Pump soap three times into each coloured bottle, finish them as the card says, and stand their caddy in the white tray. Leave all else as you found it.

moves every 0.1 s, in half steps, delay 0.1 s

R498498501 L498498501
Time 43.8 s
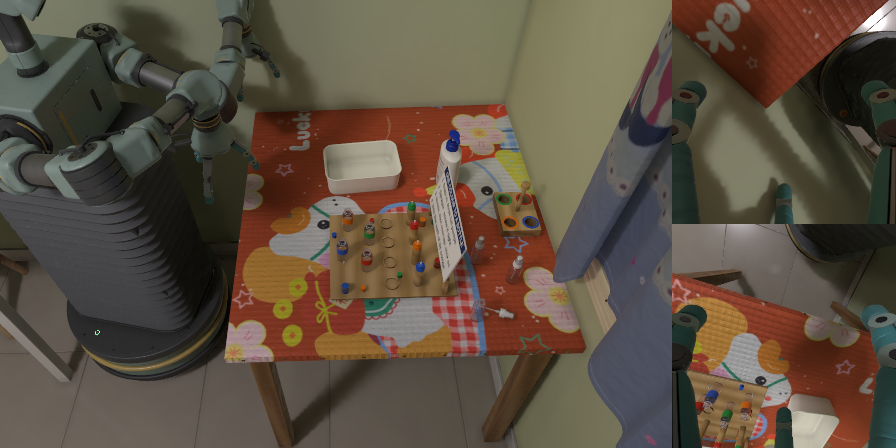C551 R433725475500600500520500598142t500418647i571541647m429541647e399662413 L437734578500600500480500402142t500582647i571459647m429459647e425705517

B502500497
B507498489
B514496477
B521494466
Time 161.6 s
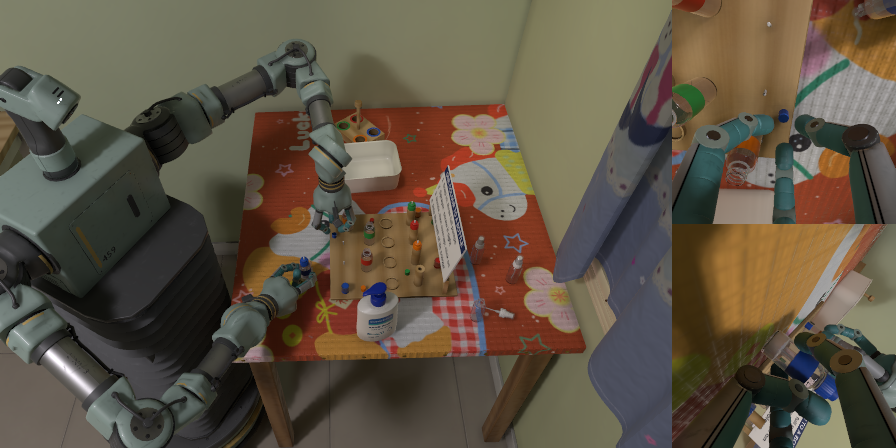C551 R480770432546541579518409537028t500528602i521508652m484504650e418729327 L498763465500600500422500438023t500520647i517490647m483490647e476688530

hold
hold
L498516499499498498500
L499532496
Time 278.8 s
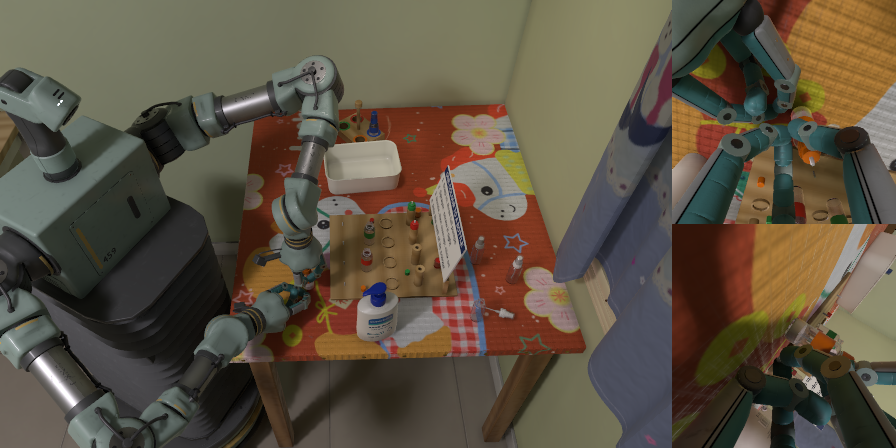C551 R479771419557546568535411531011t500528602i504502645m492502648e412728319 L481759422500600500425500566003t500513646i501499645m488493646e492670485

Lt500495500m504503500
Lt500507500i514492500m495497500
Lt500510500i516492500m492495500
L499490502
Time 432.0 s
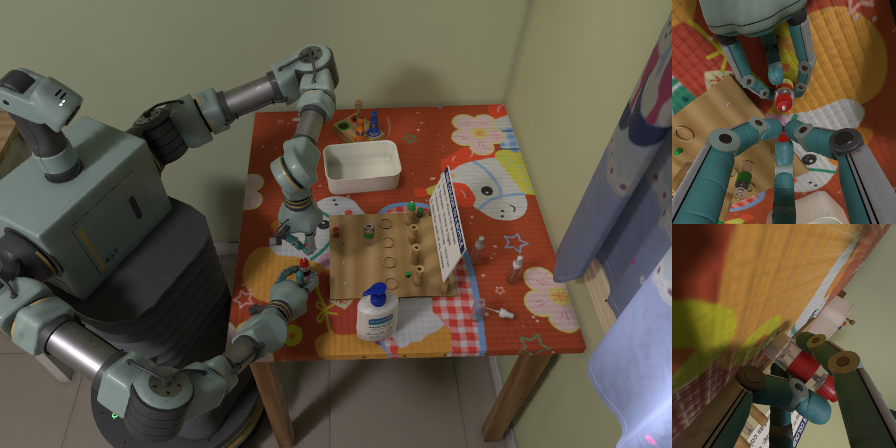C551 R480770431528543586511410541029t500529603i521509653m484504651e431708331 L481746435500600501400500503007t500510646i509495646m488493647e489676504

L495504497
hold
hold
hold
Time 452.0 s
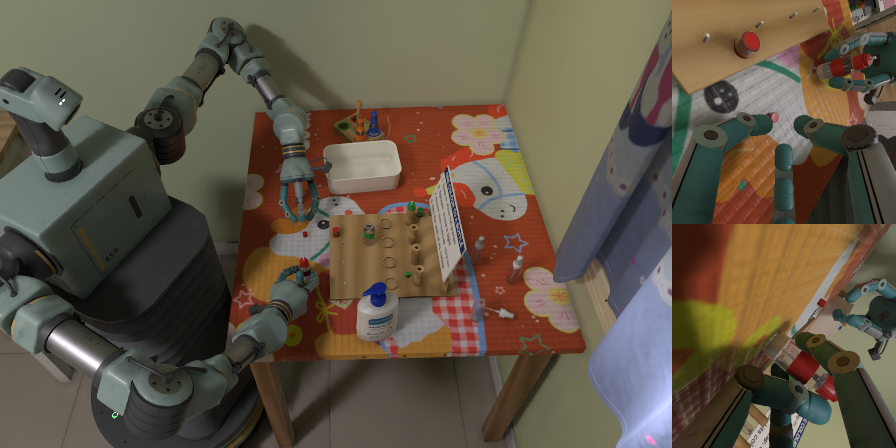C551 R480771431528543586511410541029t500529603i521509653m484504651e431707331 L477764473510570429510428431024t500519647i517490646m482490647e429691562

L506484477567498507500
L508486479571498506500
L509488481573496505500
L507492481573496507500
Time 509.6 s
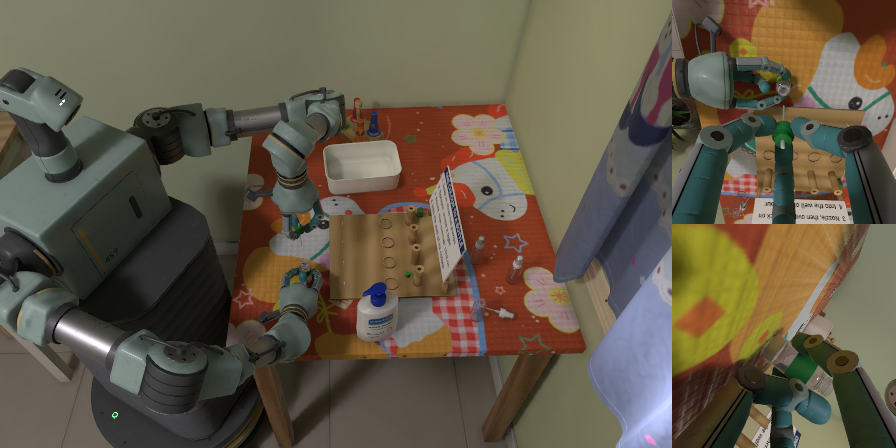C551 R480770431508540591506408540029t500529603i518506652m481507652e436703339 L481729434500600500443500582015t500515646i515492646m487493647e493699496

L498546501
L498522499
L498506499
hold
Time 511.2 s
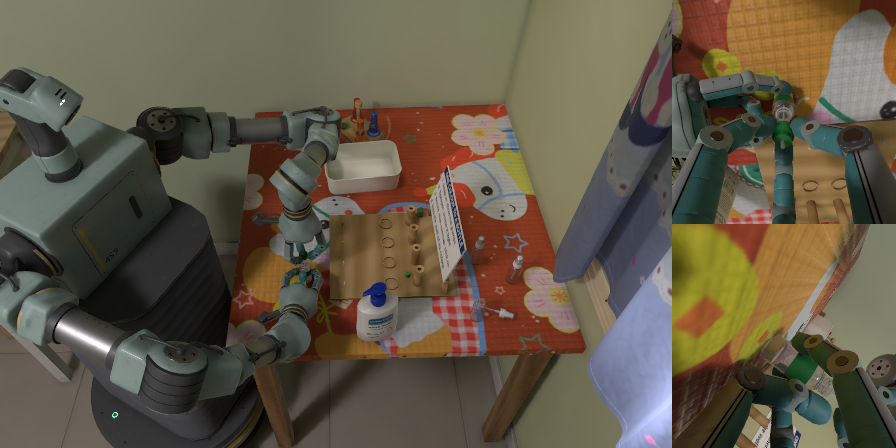C551 R480770431508540591506408540029t500529603i518506652m481507652e436703339 L481752434500600500458500591015t500515646i515492646m488493647e490714500

L498520499
L498516501
L498512501
hold
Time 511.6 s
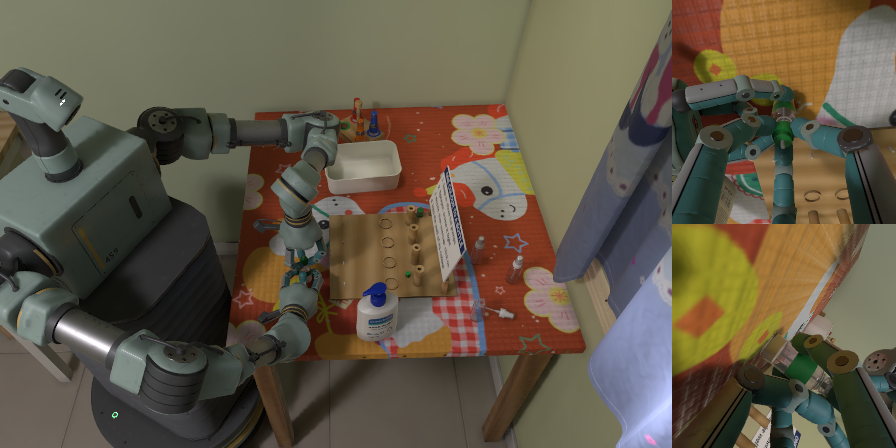C551 R480770431508540591506408540029t500529603i518506652m481507652e436703339 L481757434500600500458500591015t500516646i515492646m488493647e489718500

hold
hold
L498498499500520500500
L498498499500554500500
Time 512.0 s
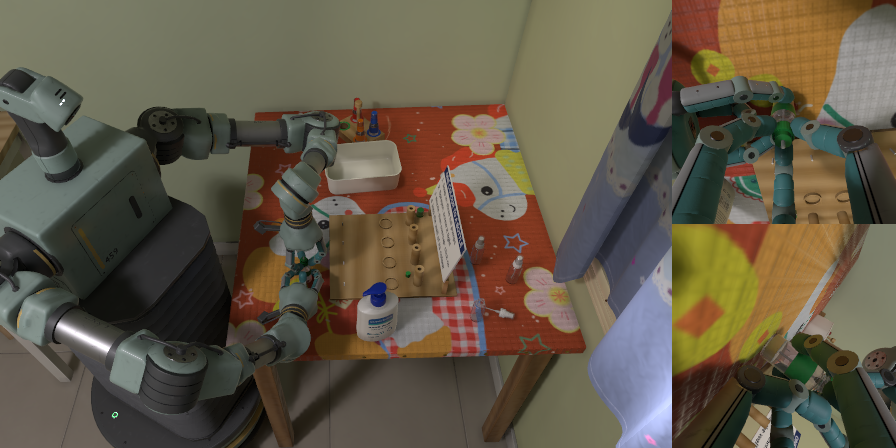C551 R480770431508540591506408540029t500529603i518506652m481507652e436703339 L481757434500600500458500591015t500516646i515492646m488493647e489718500

L498498499500586500500
L498500499500604500500
L498500499500610500500
L498498499500612500500
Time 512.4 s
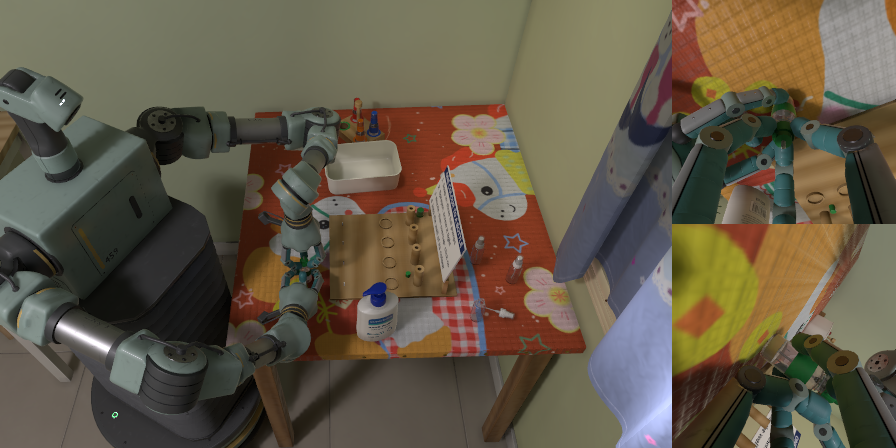C551 R480770431508540591506408540029t500529603i518506652m481507652e436703339 L481757434500600500505500600015t500516646i514492646m487493647e490713502

L498498499502612499500t501492497i489507494m509505495
L498500499501612498500
L498500499500612500500
L498500499500612500500
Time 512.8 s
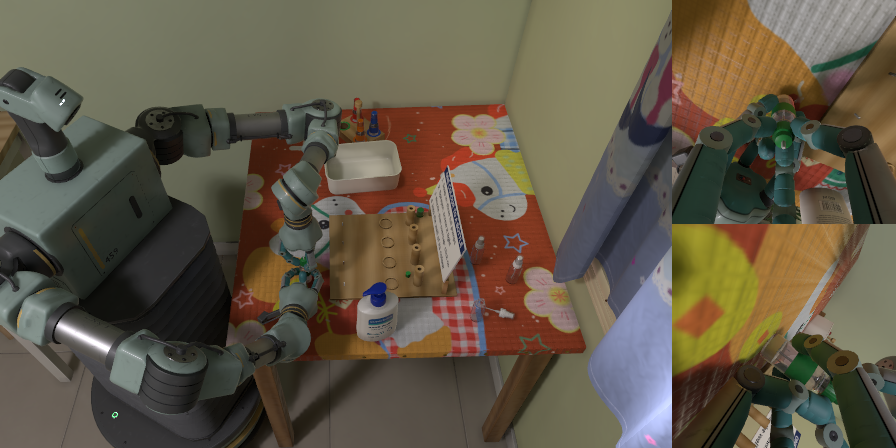C551 R480770431508540591506408540029t500529603i518506652m481507652e436703339 L481757434500600500558500581015t500516646i514492646m487493647e491709502

L498498499500612500500
L496498499500612500500
L496500499500612500500t501492496i490509493m509503495
L496500499500612500500
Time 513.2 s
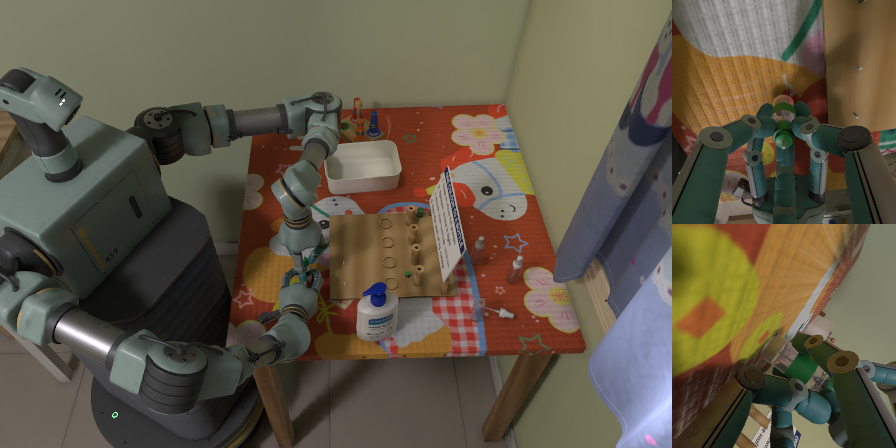C551 R480771431508540591506408540029t500528603i518507652m481507652e436703339 L481757434500600500596500529015t500516647i514492646m487494646e491704502

L496498499500612500500
L498498501500612500500i491508495m509503496
L498498501500612500500
L498498501499612498500
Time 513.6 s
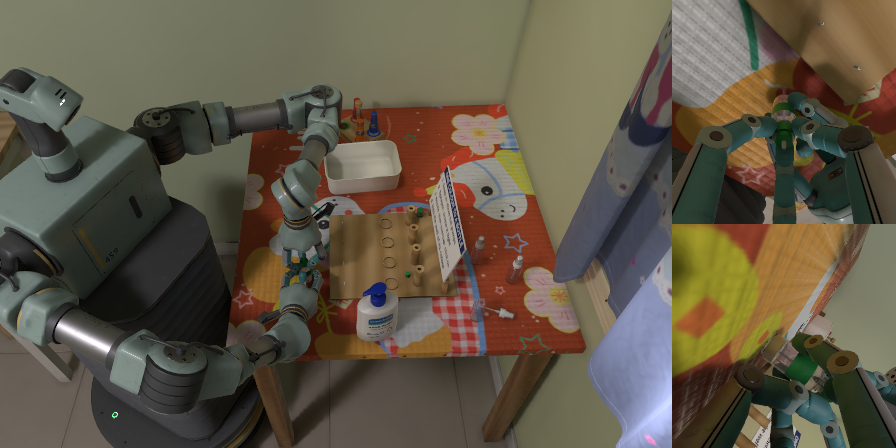C551 R480771431508540591506408540029t500529603i518507652m481507652e436703339 L481757434500600500590500456015t500516646i514492646m487493646e491699503

L496500501501612498500t501492496i490508494
L496498501502612499500
L498498501502614499500
L498500501500614500500
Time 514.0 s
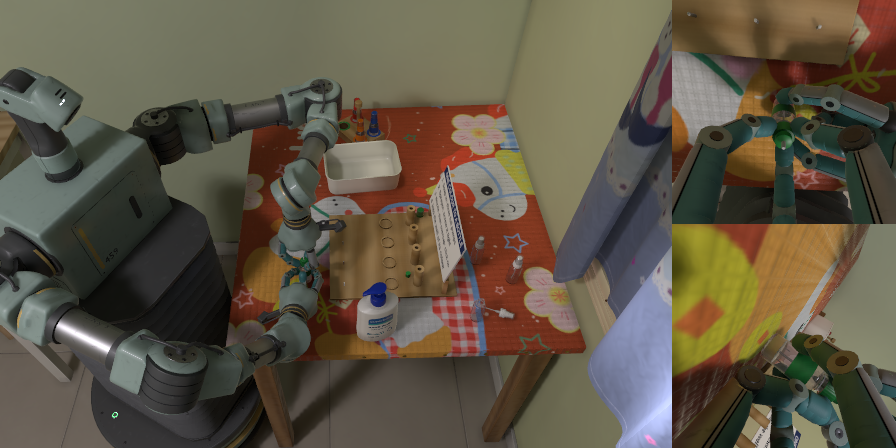C551 R480771431508540591506408540029t500529603i518507652m481507652e436703339 L480758434501600500552499415015t500516646i514492646m487493646e492696503

L498500501500612500500
L498498501500612500500
L498498501500612500500
L498500501500612500500
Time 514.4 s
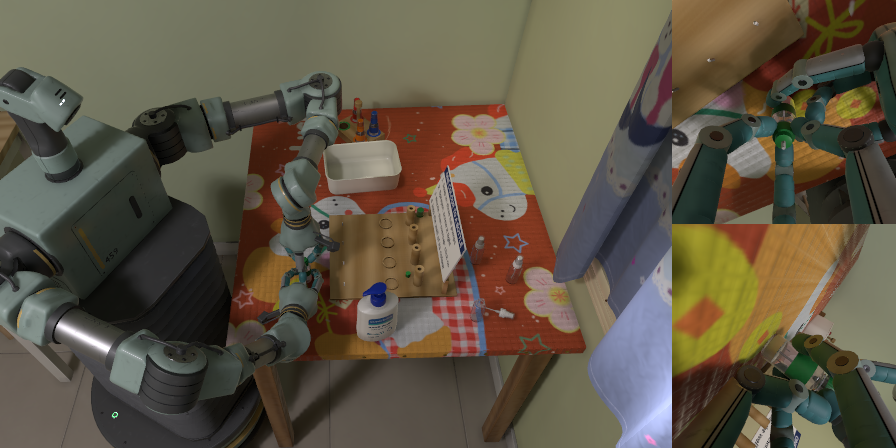C551 R480771431508540591506408540029t500529603i518507652m481507652e436703339 L481758434501600500488500401015t500516646i514492646m487493646e492692503

L498500501500612500500
L498500501502612499500
L498498501502612499500
L500498500502612499500
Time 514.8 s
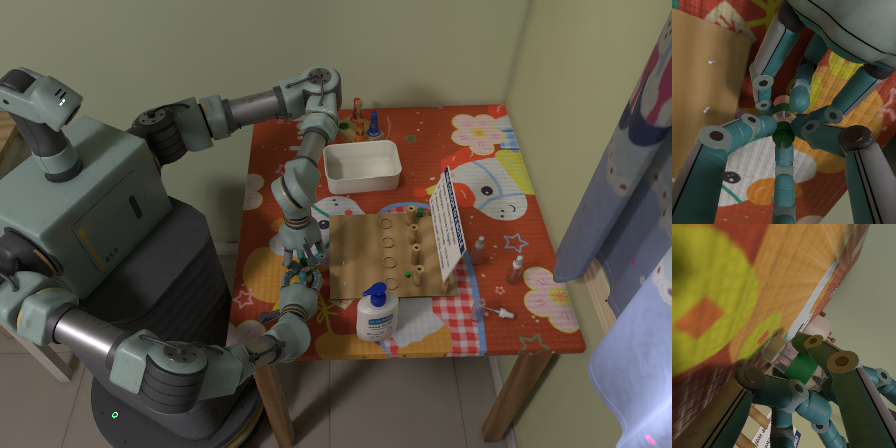C551 R480771431508540591506408540029t500529603i518507652m481507652e436703339 L481758434500600500430500428015t500516646i514492646m487493646e491688503

L500498500500612500500
L500500500500612500500
L500500500500612500500
L499498498500612500500
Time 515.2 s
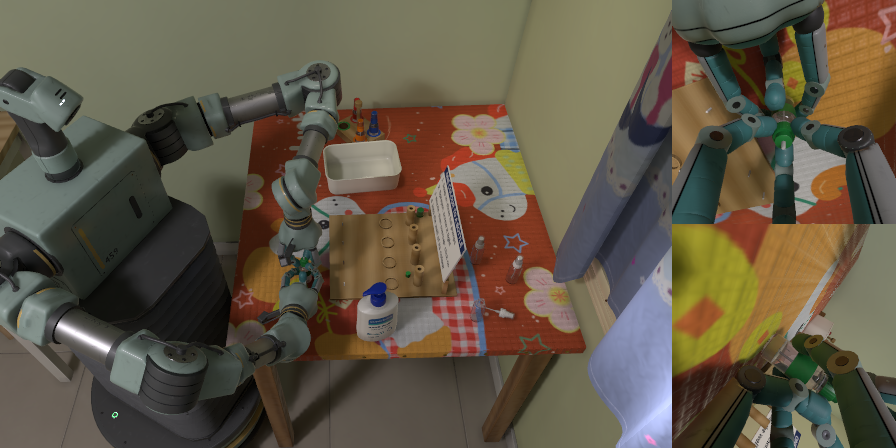C551 R480771431508540591506408540029t500529603i518507652m481507652e436703339 L481758434500600500400500494015t500516646i514492646m487493646e491683502

L499498498500612500500
L499498498500594500500
L498498499500558500500
Li492509495
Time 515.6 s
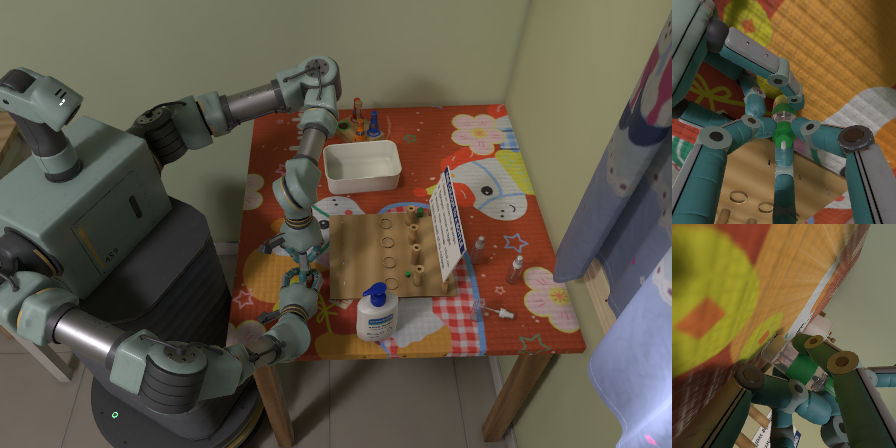C551 R480771431508540591506408540030t500528603i518507652m481508652e436703339 L481758434500600499412500547015t500516646i513492645m487493646e491681501

hold
hold
hold
hold
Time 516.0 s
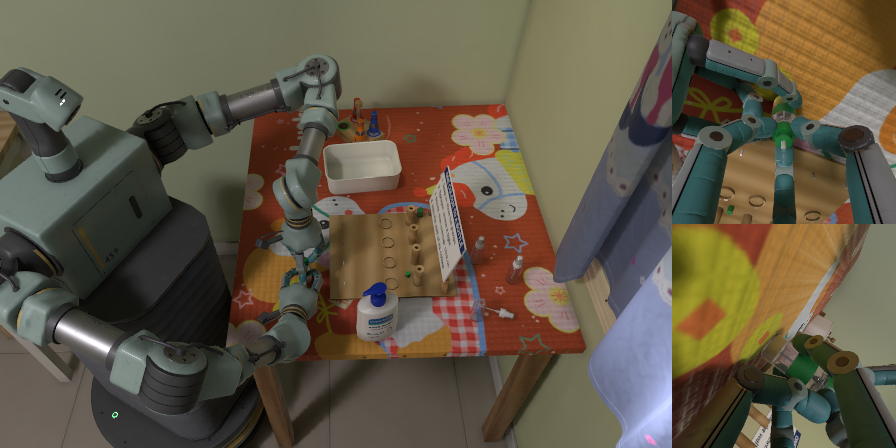C551 R480771431508540591506408539029t500528603i518507652m481508652e436703339 L481758434500600499418500557015t500516646i514492645m487493646e491680501

L498500499502502499500t500496498i496505497m504501498
L498498499t500499500i499500500m501500500
L498494499t500501500i501499500m499499500
R498500501 L498488499502492499500t500503500i503499500m498498500
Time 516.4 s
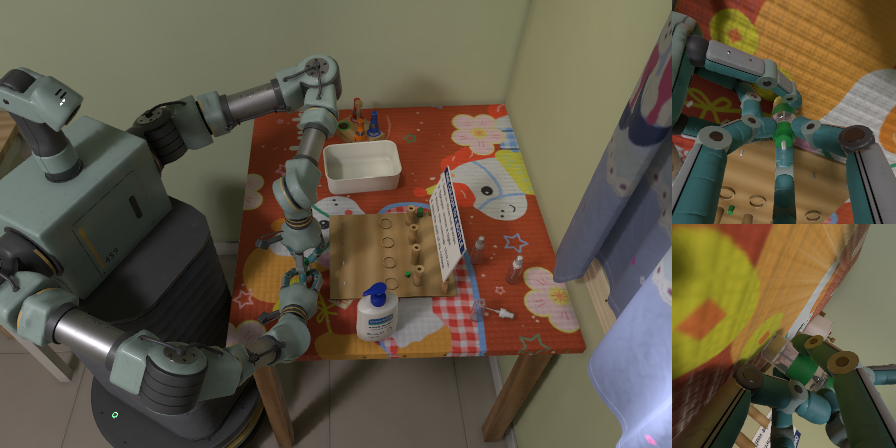C551 R480771431508540591506408539029t500528603i518507652m481508652e436703339 L481758434500600500418500557016t500517646i514491646m486493647e491680501

L498480499502456499500i503499500m498498500
L498474499499412498500t500502500i503499500
L498480499499382498500t500501500m498499500
L498488501499368498500t500501500m498499500
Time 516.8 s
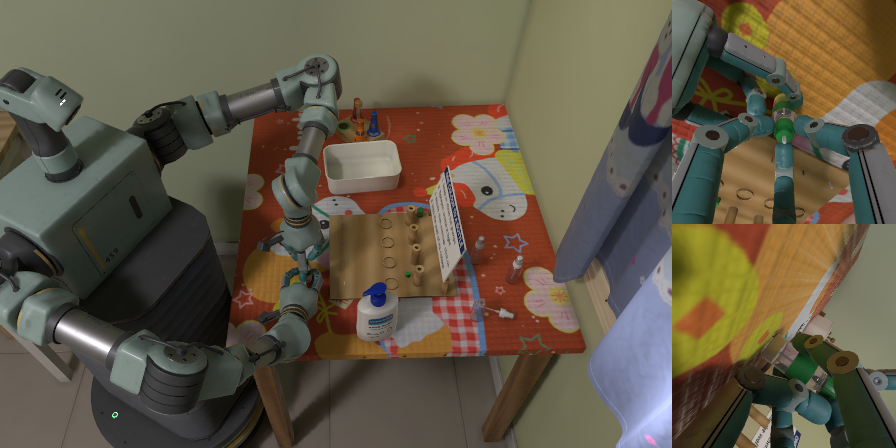C551 R480771431508540591506408539030t500529603i518507652m481508652e436703339 L481755434500600500408500539022t500519646i516490646m484491647e491680501

L498496501500366500500t500502500m498499500
L498496499500364500500i501500501
L498498499500364500500m499499500
L498498499499364498500
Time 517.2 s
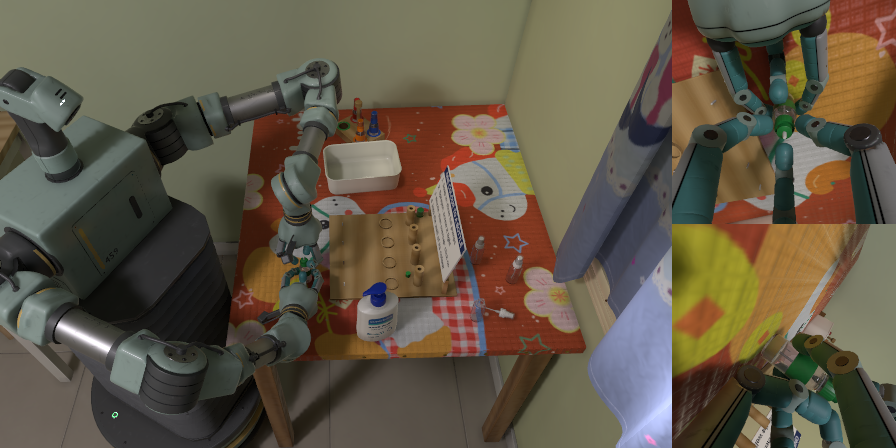C551 R480771431508540591506408540030t500529603i518507652m481508652e436703339 L481754434500600500407500463025t500521646i517490646m482490647e491684502

L498498501499364498500
L498498501499364498500
L498498501499364498500
L498498499499364498500
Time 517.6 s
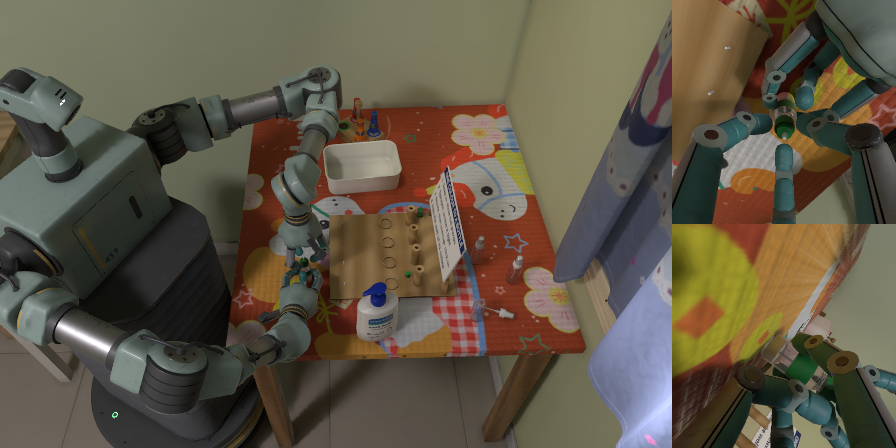C551 R480771431508540591506408540030t500529603i518507652m481508652e436703339 L481754434500600500461501408026t500521646i518490647m482489647e491689502

L498498499500364500500
L498498499500364500500
L498496501500364500500i500499500e501520502
L498496501499364498500
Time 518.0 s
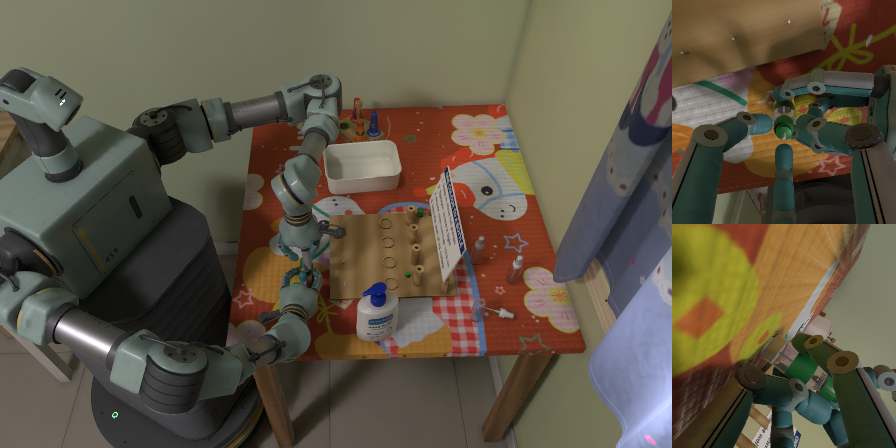C551 R480771431508540591506408540030t500529603i518507652m481508652e436703339 L481754434500600501548500412026t500521646i518490647m482489647e492694503

L498496499499362498500
L498498499499362498500
L498498499500364500500
L498498499500364500500
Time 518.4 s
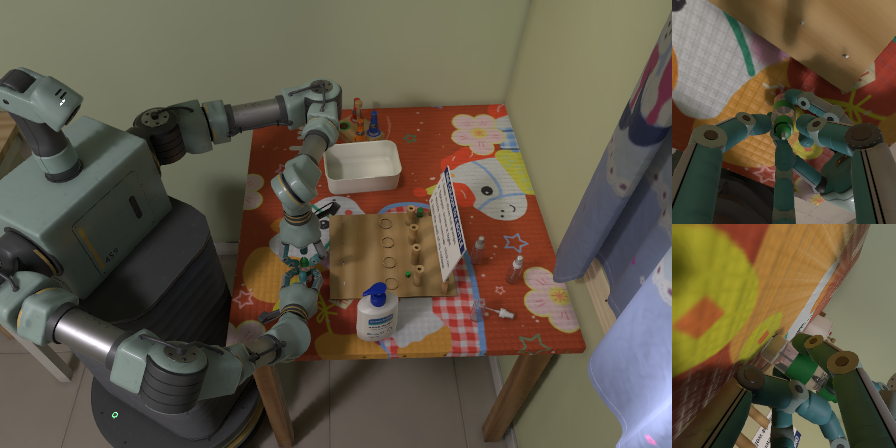C551 R480771431508540591506408540030t500529603i518507652m481508652e436703339 L481754434501600500593500464026t500521646i518489647m482489647e492697503

L498498499500364500500
L498498499499364498500
L498498501499364498500
L498500501499364498500
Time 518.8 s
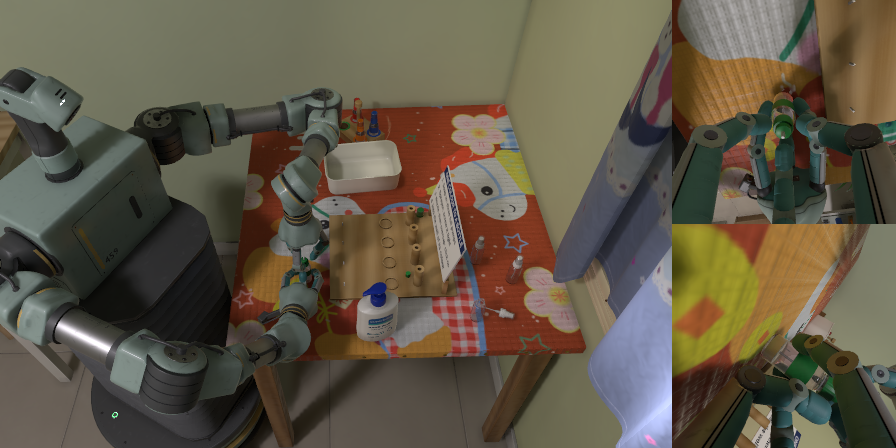C551 R480771431508540591506408540030t500529603i518507652m481508652e436703339 L481754434500600500586500550026t500521646i518489647m482489647e491704502

L498510499500364500500
L498518499500372500500
L498518499500408500500
hold
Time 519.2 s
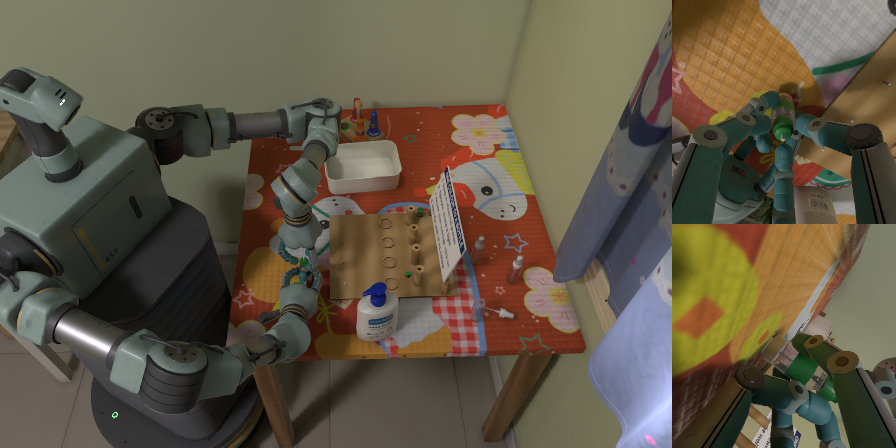C551 R480771431508540591506408540030t500529603i518507652m481508652e436703339 L481756434500600500527499596026t500521646i518489647m482489647e490712501

hold
L496498501500496500500
hold
hold
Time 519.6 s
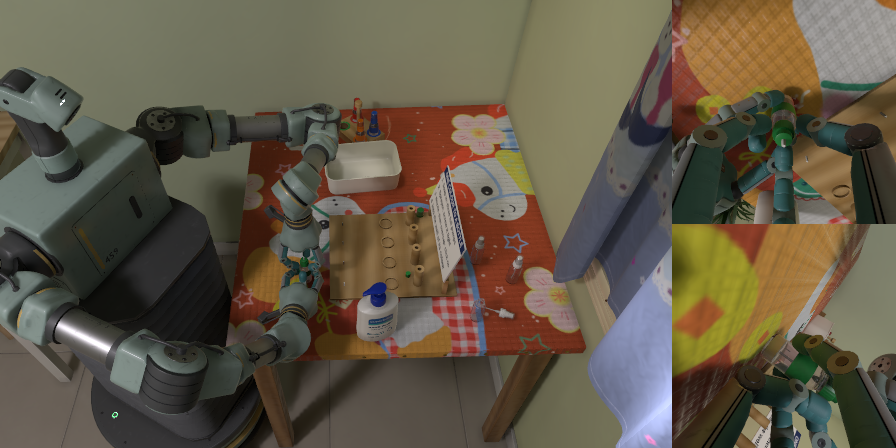C551 R480771431508540591506408540030t500529603i518507652m481508652e436703339 L481757434500600500514500599026t500521646i518489647m482489647e490712501

hold
L498496499t500496500i496503500m504502500
hold
Lt500496500i496503500m504503500
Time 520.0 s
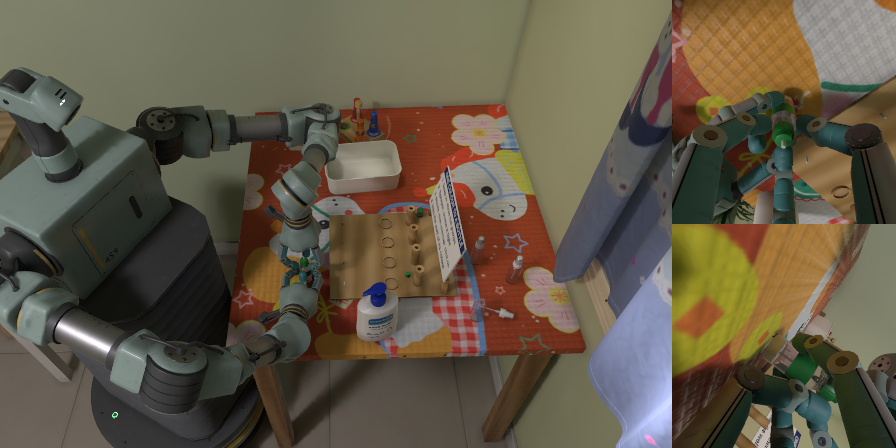C551 R480771431508540591506408540030t500529603i518507652m481508652e436703339 L481757434500600500514500599025t500521646i518489647m482490647e490712501

Lt500496501i495503500m505503500
Lt500496500i495503500
L498496501500506500500t500498499i496502498m503502498
L498496501500542500500t500493496i490506494m510506494
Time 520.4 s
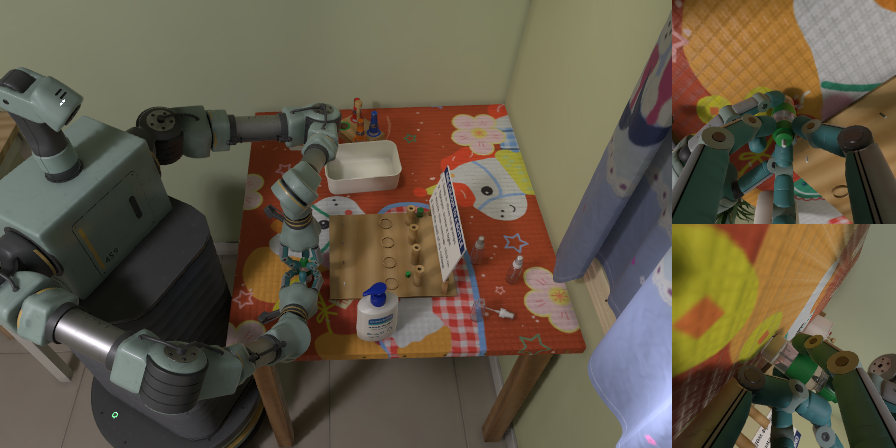C551 R480771431508540591506408540030t500529603i518507652m481508652e436703339 L481757434500600500514500599017t500517647i514492648m486492648e490712501

L500498500500582500500t500488493i483510489m516509489
L499498498500612500500t500486492i482511488m519510488
L498496499500624500500m518509489
L498496499500628500500t500490495i486511491m515506492
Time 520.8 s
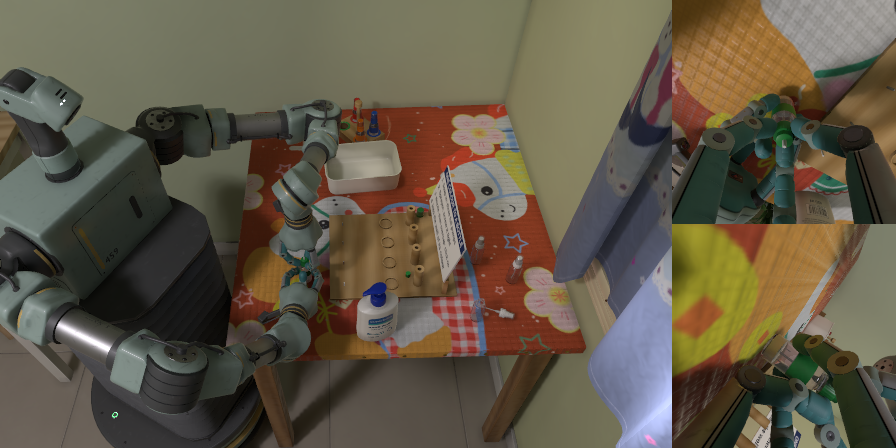C551 R480771432508540591506408540030t500529603i518507652m481508652e436703339 L481757434500600501557500582014t500515646i512491646m487494646e491708502

L498494499500628500500t500492496i490510493m513505494
L498494499500628500500
L498496499500628500500m513504494
L498496499500630500500
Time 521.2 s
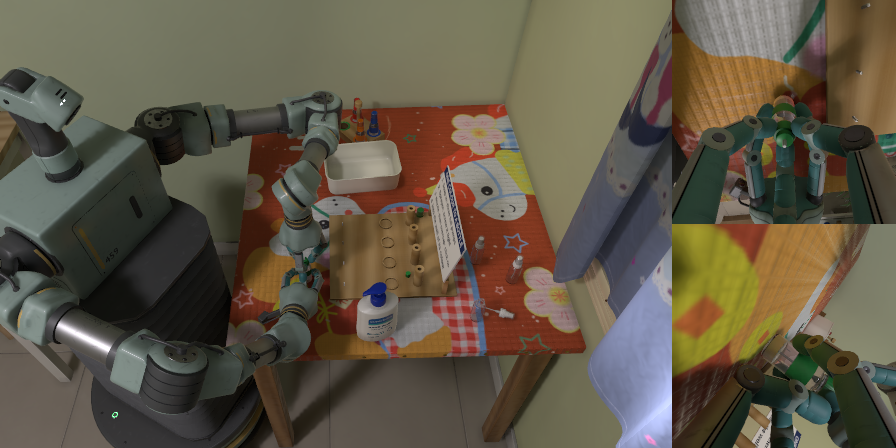C551 R481771432508540591506408540030t500528603i518507652m481508652e436703339 L481757434500600500595500531015t500516646i513492646m487494646e491704502

L498496501500630500500
L498496501500628500500t500490495i487510492m513505493
L498496501500628500500t500489495i486511491m514506492
L498496499500628500500t500490496i488510492m513505493
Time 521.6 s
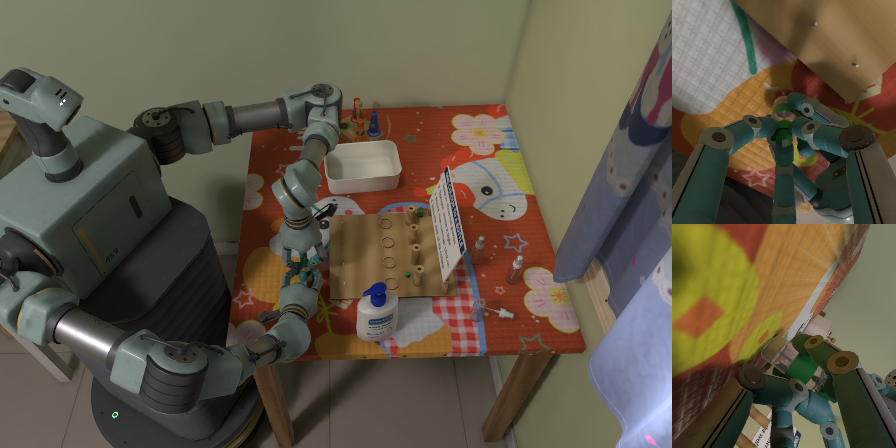C551 R481771432508540591506408540030t500529603i518507652m481508652e436703339 L481758434500600500590500457015t500516646i513492646m487493646e491699503

L498496499500628500500
L498496499500628500500t500491496i489510493m512505494
L498498501500630500500t500490495i487511491m513506493
L498500501502630499500t500491496i488510493m512505494
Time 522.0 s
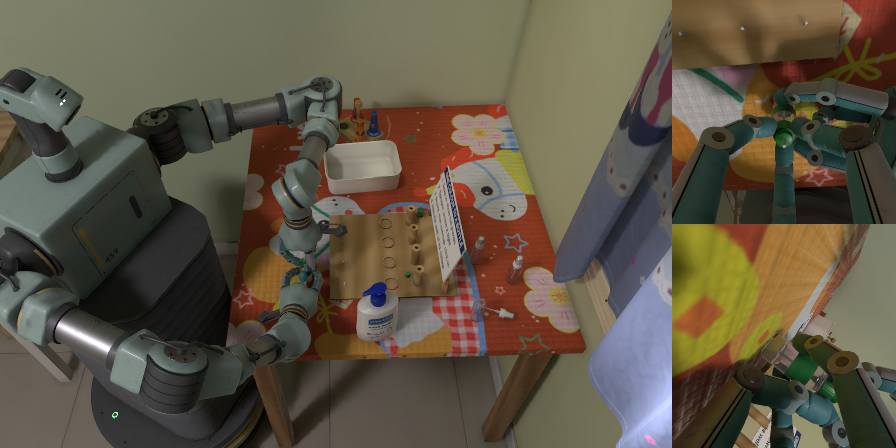C551 R481771432508540591506408540030t500529603i518507652m481508652e436703339 L481758434500600500537500407014t500516646i513492646m487493646e492694503

L498502501502630499500t500490495i487510492
L498504499502628499500t500489494i486511491m514506492
L498506499501626502500t500487494i484512490m516507491
L499506498501614502500t500487494i483513489m517508491
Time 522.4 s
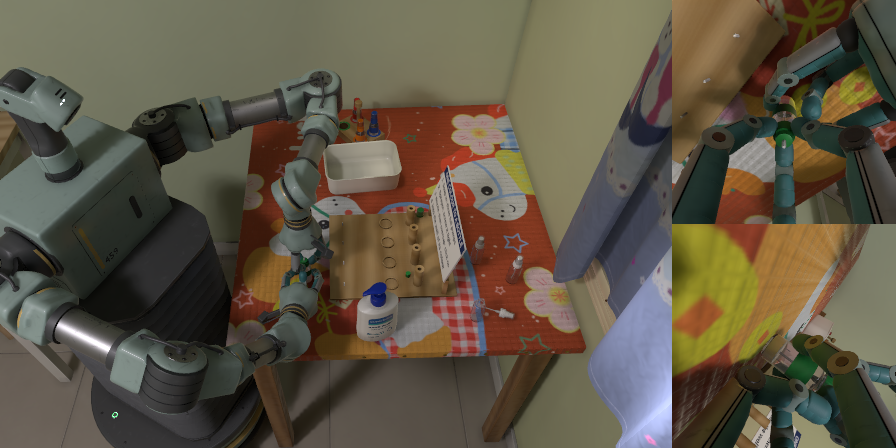C551 R480771432508540591506408540030t500529603i518507652m481508652e436703339 L481758434501600501454501411014t500516646i513492646m487493646e492689502

L498506499501602502500
L498506499500588500500i485514489m518506491
L498506501500580500500
L498506501502574499500i487516490m519504490
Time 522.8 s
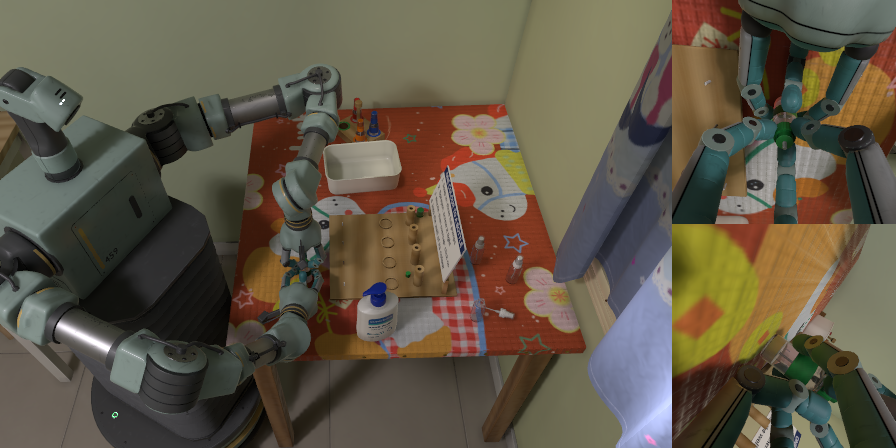C551 R480771432508540591506408540029t500529603i518508652m481507651e436703339 L481758434501600500416501446014t500516646i511491646m486495646e492686502

L496506501502570501500
L496504501502566501500i488517490m520503490
L498504501501560502500
L498504501500548500500
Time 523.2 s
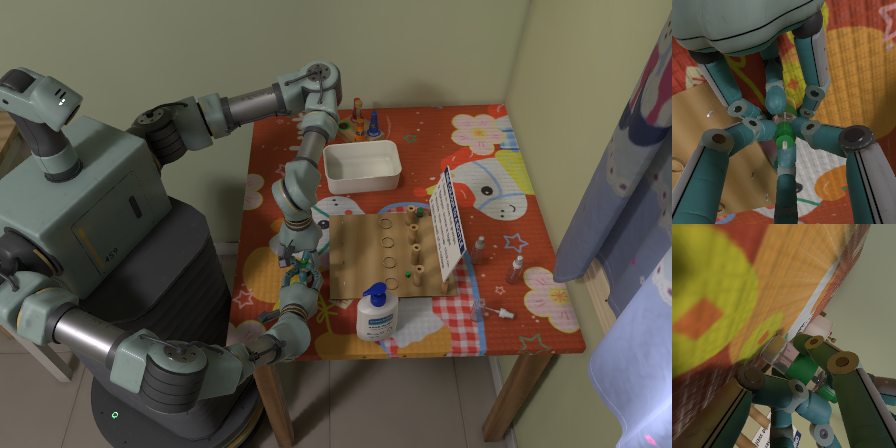C551 R480771432508540591506408540029t500529603i518508652m482506651e436703340 L481758434501600500401501485014t500516646i511491646m486496645e492684501

L498504501500534500500t500487493i489518490m520501491
L497504503502524499500
L499504502502520499500
R498498499500500500500 L498498499500498500500i489519490m522499491
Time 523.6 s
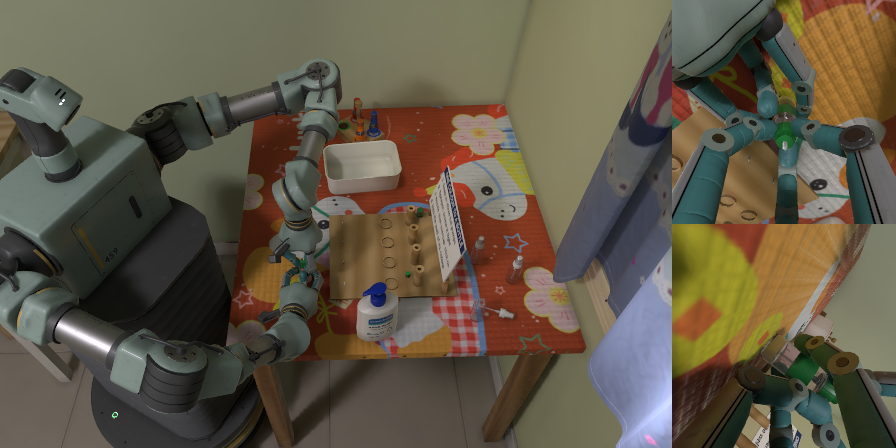C551 R481771432509540591506408540029t500529603i519509652m482505651e436703340 L481758434501600500400501509014t500516646i511491646m486496645e491683501

hold
hold
hold
hold
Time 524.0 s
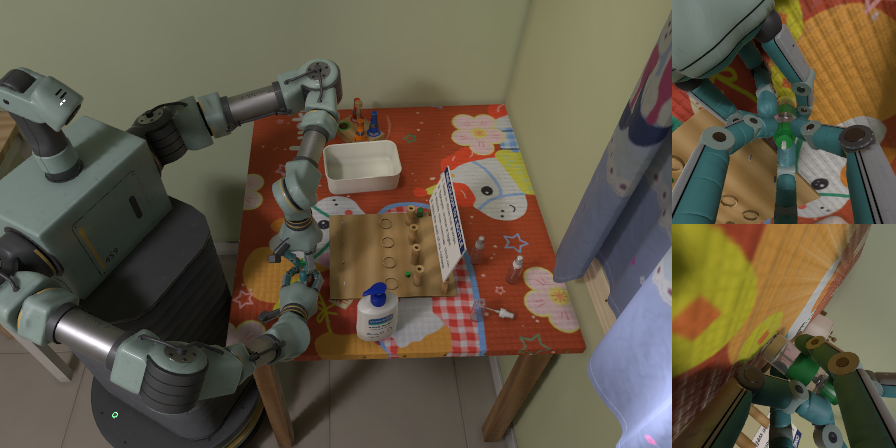C551 R481771432509540591506408540029t500529602i519510653m483504650e436703339 L481758433500600500400500508014t500515645i513493646m486495646e491683501

Lm522500490
hold
Lt500489495i486512491m519503491
L498498501t500495498i494507497m509501497
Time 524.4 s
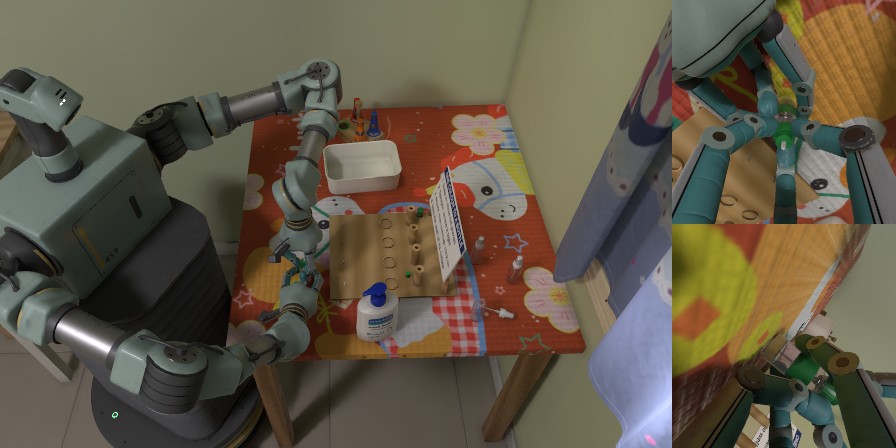C551 R481771432509540591506408540028t500529603i519510653m483504650e436703339 L481758433501600500400501508014t500515645i513493646m486494646e491683501

L498496501t500501500i501500500m499500500
Lt500502500i502500500m499499500
Lt500502500m499498500
L496482499
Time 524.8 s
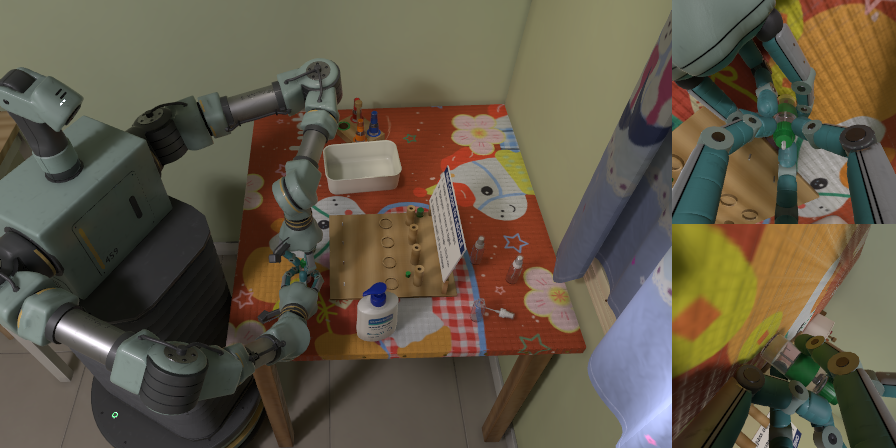C551 R481771432509540591506408540028t500529603i518509652m483504650e436703339 L481758434500600500400500508018t500518646i515492647m484495646e491683501

L496460499
L502440499500494500500i500500499
R498498499 L510434499500484500500
L529446500500454500500i502498500m499498500
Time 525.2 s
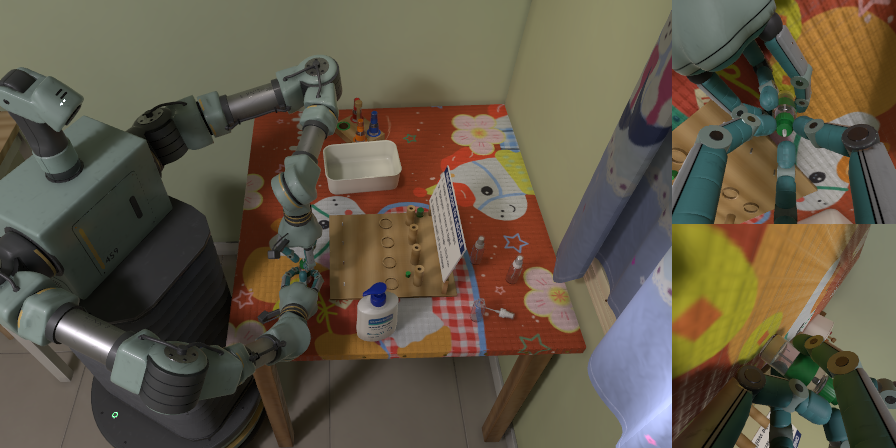C551 R481771432509540591506408540028t500529603i518507652m483504650e436703339 L481752434500600500400500506019t500518646i515492646m484493646e490678502

L548464498500420500500t500501501m499497500
L563482500500392500500
L571492499500376500500
L580496501500370500500t500501500
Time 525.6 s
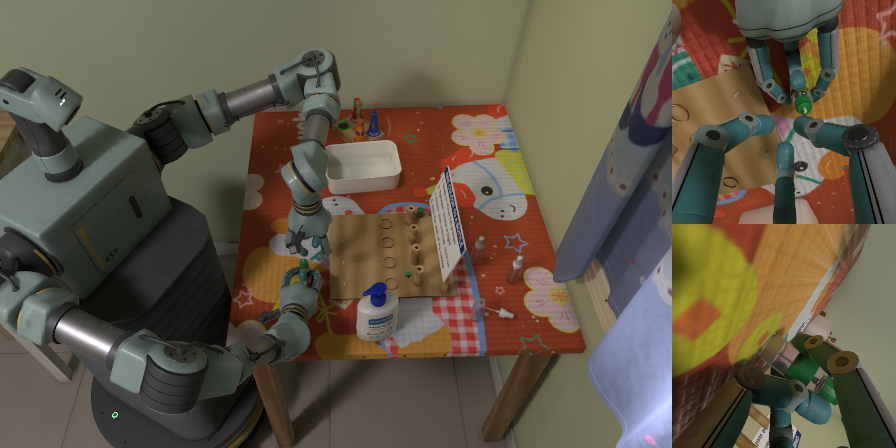C551 R481771432509540591506408540027t500529603i518507652m483504650e436703339 L488746434500600500405500469022t500519646i517491646m483491646e490678503

L585496499499370498500
L588496501499368498500
L585498499499368498500
L584498502500368500500
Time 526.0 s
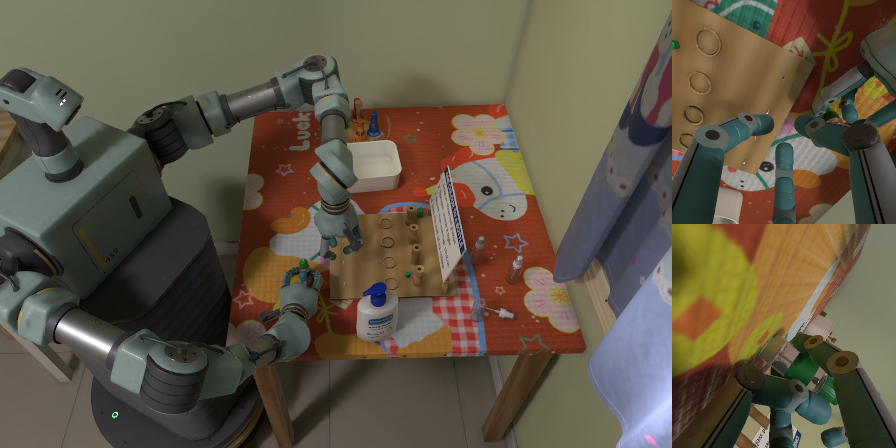C551 R481771432509540591506408540027t500529603i518507652m483504650e436703339 L503746434500600500453500412023t500520646i517490646m483491646e491681503

L584498500500370500500
L584498500500370500500
L582500500501368498500
L580506501501368498500
